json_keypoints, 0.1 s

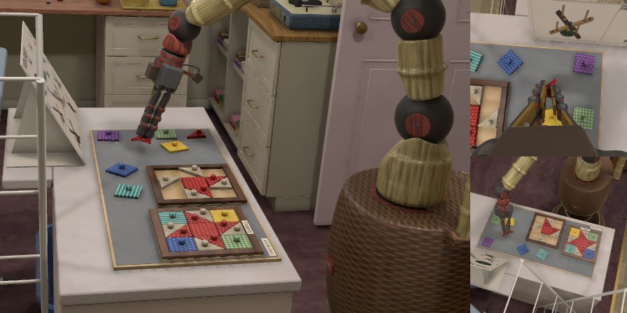R 637 -300 73, 31 8 -95, 23 -97 0, 9. Camera 699 1558 795, -15 -91 -39, -99 12 8
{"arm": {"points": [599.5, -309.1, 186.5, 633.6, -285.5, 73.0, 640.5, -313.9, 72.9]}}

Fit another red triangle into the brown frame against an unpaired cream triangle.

{"arm": {"points": [591.0, -274.9, 199.2, 627.7, -258.5, 85.3, 629.7, -286.6, 85.4]}}
